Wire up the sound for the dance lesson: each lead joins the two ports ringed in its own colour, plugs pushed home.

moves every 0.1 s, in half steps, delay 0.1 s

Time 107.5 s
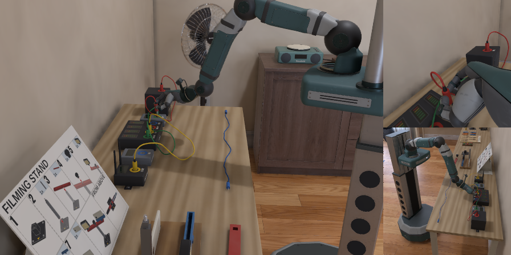C522 R465646659423559475469500595003t518533606i518559608m507545563e553539628

R500498500500500500500
hold
R500500500
hold
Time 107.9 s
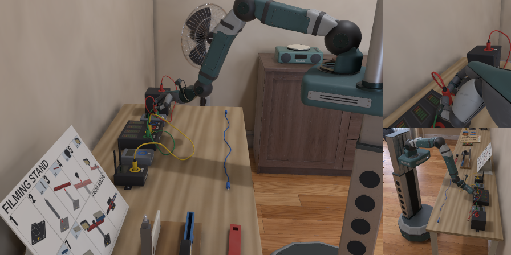C522 R465646658423559475469500595003t518533606i518559608m507545563e553539628

R500500498
R496502490500498502500
R492506480498498504500
R487512470498496506500
R485514464498496506500
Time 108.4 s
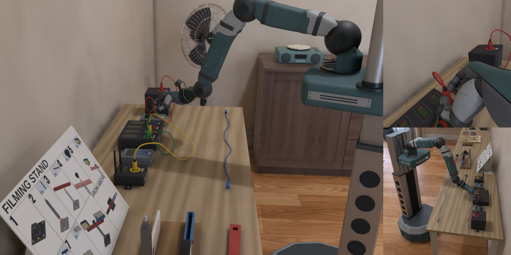C522 R464647656422558474468500595003t518533606i518559608m507545563e552540627

R487516466498496506500
R489516472498498506500
R492518482498498504500
R496518490
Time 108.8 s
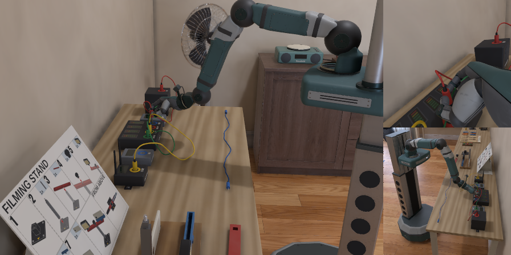C522 R461649650421554472466500594003t518533606i518559608m507545563e550545624

R500514496
R502512498
R502508498
R502506496
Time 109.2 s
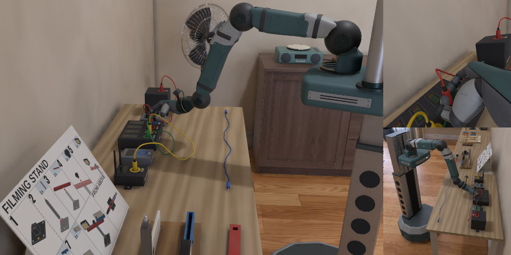C522 R461653649421553471465500594003t518533606i518559608m507545563e549548624

R502506494
R502508494
R500506496500500500500
hold
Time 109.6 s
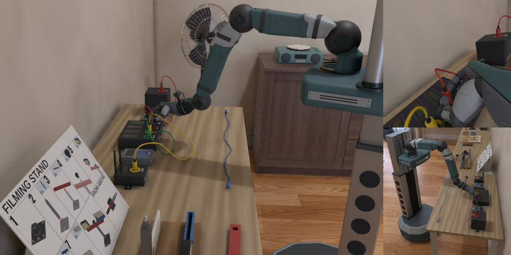C522 R461654648421553471465500594003t518534606i518559608m507545563e549549624

Rt500505498i501493497
R502500500t500504498
Rt500506497i502492496
R500504500t501510495i502489494
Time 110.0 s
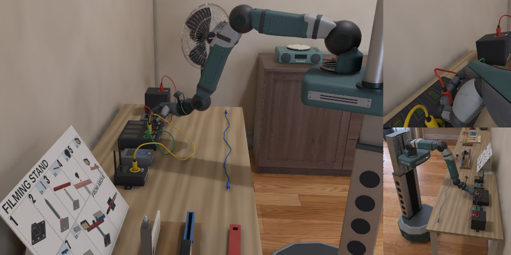C522 R461654647421553470465500594003t517533606i518559608m507545563e549549624

R500508500
R500512500t501512494i502487493
R502516498t501515492i503485491
R502520498t502518490i504482489
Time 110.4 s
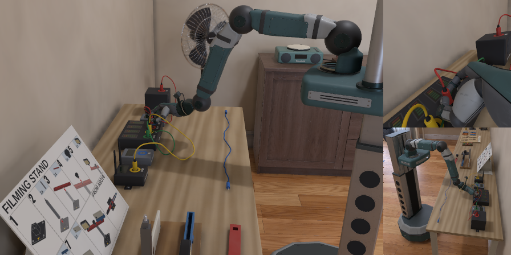C522 R461655648420553471465500594003t517533606i518558608m507545563e549550624

R500518498t502520488i504480487
R502520498t503523486i504478485
R502526498t503525484i505477483
R502530498i505477482
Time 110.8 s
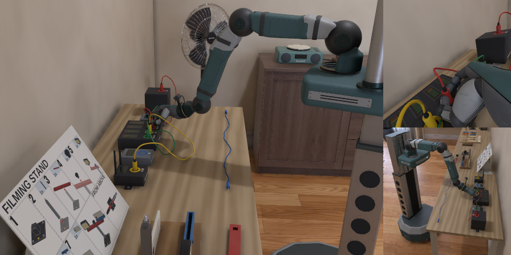C522 R461657647420553471465499594002t518534606i519558608m507545563e548552624

R504530498
R504530498
R504534498
R506532498
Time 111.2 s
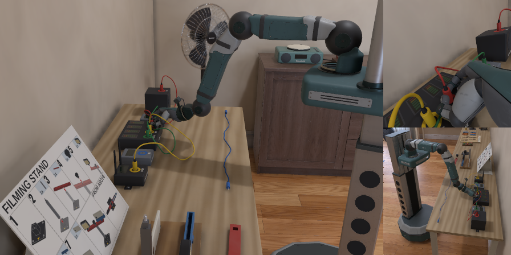C522 R461660647420552471465499594001t519535605i519558607m507545563e548556624

hold
R506526500498500496500
hold
hold
R506518500
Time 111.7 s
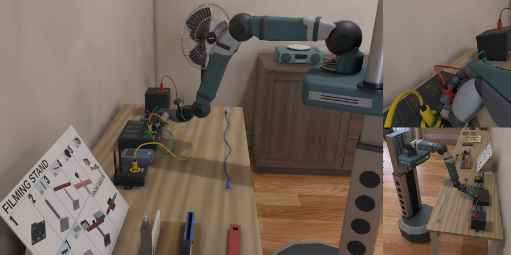C522 R461661647420553471464498593001t520535604i519558607m507545563e548556624

R504510500i505477484
R502506500t500517491i503484489m500499502
R502502500t499503499i500497497m500499506
R500502498t498494503i499508500m500497508
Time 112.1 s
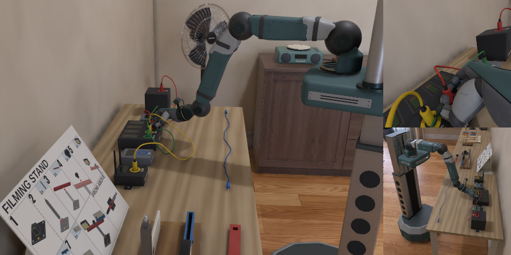C522 R461660647421554471465499593001t519535605i519558608m507544564e548555624

R502502500t498492503i499509500m500499508
R510494504t498491502i499509500m500500503
R524482508500502500500t499496499i499504500m500501503
R538462507500504500500t500500499i500501500
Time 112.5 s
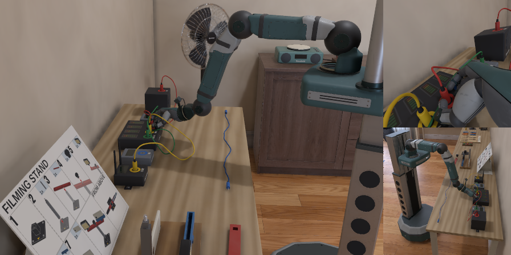C522 R463660648421554471465500594014t517526608i517567608m507543572e549554624

R546446509500504500500i500499500
R554426505500504498500
R560414497502502496500t500499499i500501500
R565424469504496494500i500501500
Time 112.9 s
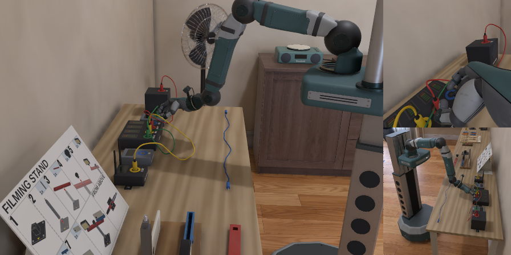C522 R473647649421554473468500595013t517527607i517567608m507543574e551541626

R571446441504492492500t500499500
R571470419504486490500
R568486409506484490500
R566496403506482490500
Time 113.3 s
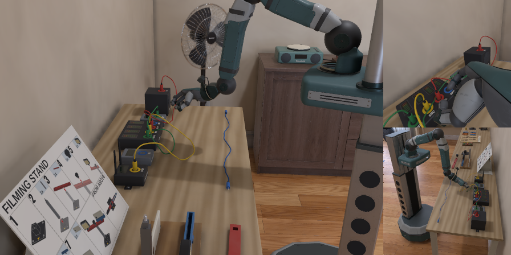C522 R488638637426560470462499593015t517526606i517568608m507543574e556524622

R564502401504480490500
R562504399504478492500
R562504399506478492500
R562504399506476492500
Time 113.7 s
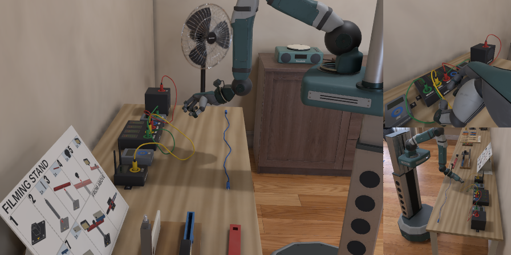C522 R501638618434566463450498586015t517526607i517568608m507543574e556519614

R562502399506474492500
R562502399506474492500
R562502401506472492500
R564506401506470492500
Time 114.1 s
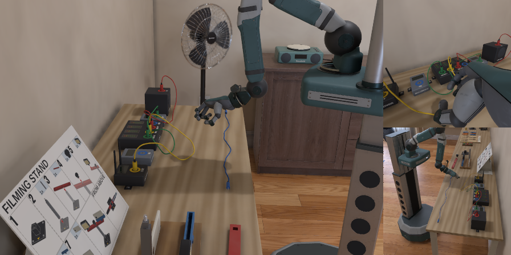C522 R515639598446571456435498576015t517526607i517568608m507543574e555517603

R562510401506470492500
R560524403506468492500
R556540409506468492500
R551562419506470494500
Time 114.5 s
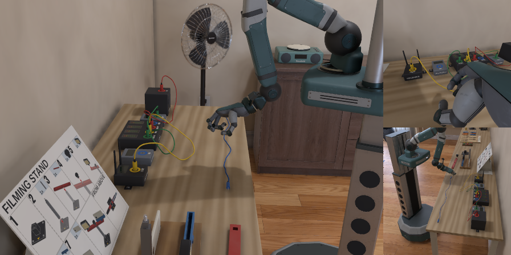C522 R528642578460576449420499560015t517526607i517568608m507543574e554518590

R543580431506474494500
R533590445506478494500
R525590458506480496500
R519580468504486498500
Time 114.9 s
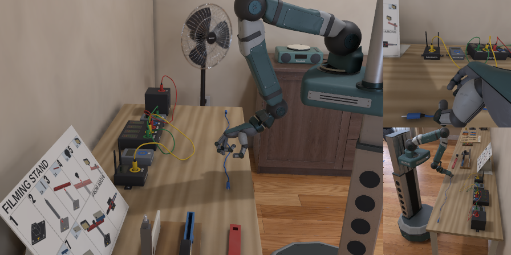C522 R536659565473580447411500545015t517526607i517568608m507543574e548533578

R516562478502490498500
R510534488
hold
R500500500
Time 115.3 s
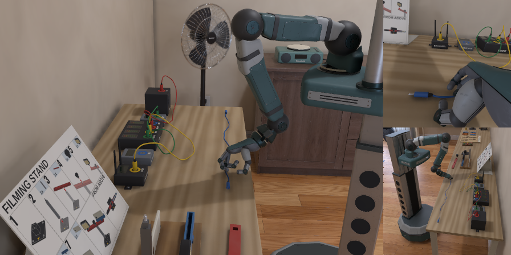C522 R539670561477581447408500540015t517526607i517568608m507543574e546547572

hold
R498500498
R494502486498498500500
R489504470496496502500
R485508458494494502500
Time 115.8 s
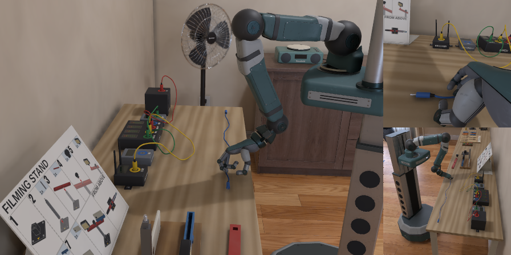C522 R538670559477581446408500539015t517526607i517568608m507543574e546547571

R483512454494494502500
R483516458494494502500
R487520468496494502500
R494520482
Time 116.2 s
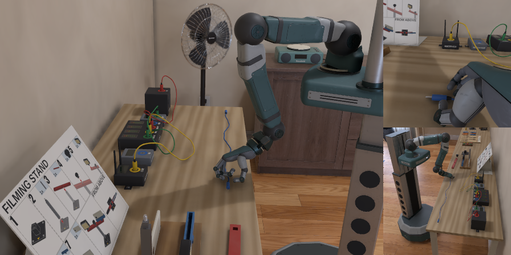C522 R535673551478578441406500535015t517526607i517568608m507543574e548549565

R498518492
R500512498
hold
hold
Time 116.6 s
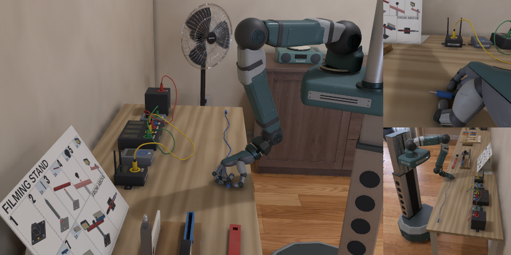C522 R534675549479578441406500534015t518526606i517568607m507543573e548553564

Rt500505500i500495500
hold
hold
Ri501495500
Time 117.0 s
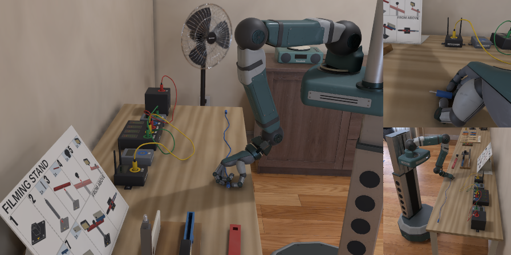C522 R534675549479578441406500534009t518530606i518564607m507543573e548553564

hold
Rt499502500i500496500
Rt499503500i500495500
Rt499503500
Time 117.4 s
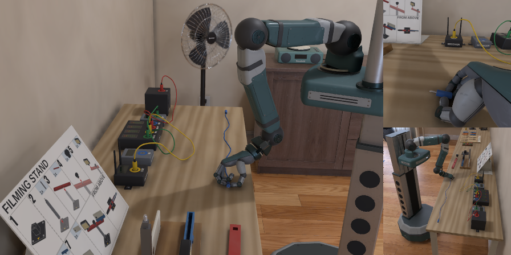C522 R534676549479578441406500534004t518532606i518559607m507543573e548553564

Rt500503500i500500501
Rt500500499i500499499
Rt500503498i501497498m500500499
Rt500505497i501494497m500500497
